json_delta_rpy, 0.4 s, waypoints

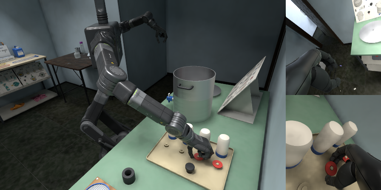R 428 -614 22, -1 0 -100, 100 -6 -1, 39, tips 15 20 125, 24 74 125, 6 74 126, -10 40 66, -21 39 59. L 384 330 340, 0 0 -100, -100 0 0, 26, tips 15 -26 124, 24 -67 125, 6 -67 125, -10 -41 66, -21 -39 60. Base. Camera 220 -1144 641, -2 88 -48, 100 -2 -8

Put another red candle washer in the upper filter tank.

{"right": {"position": {"x": 0.1, "y": -0.6, "z": -1.0}, "rotation": {"roll": -0.1, "pitch": -0.1, "yaw": 0.0}, "grip": 0.22, "thumb": {"thumb_x": 0.0, "thumb_y": 2.4, "thumb_z": 0.0}, "index": {"index_x": -0.9, "index_y": -2.9, "index_z": 0.2}, "middle": {"middle_x": 0.0, "middle_y": -7.0, "middle_z": 0.0}, "ring": {"ring_x": -0.1, "ring_y": 0.3, "ring_z": -0.7}, "little": {"little_x": 0.3, "little_y": 0.1, "little_z": 0.1}}, "left": {"position": {"x": 0.1, "y": 0.0, "z": 0.0}, "thumb": {"thumb_x": 0.0, "thumb_y": 0.2, "thumb_z": 0.0}, "index": {"index_x": 0.4, "index_y": -0.7, "index_z": -0.3}, "middle": {"middle_x": 0.0, "middle_y": -0.1, "middle_z": 0.0}, "ring": {"ring_x": 0.0, "ring_y": -0.1, "ring_z": 0.0}, "little": {"little_x": -0.2, "little_y": -0.4, "little_z": -0.4}}}
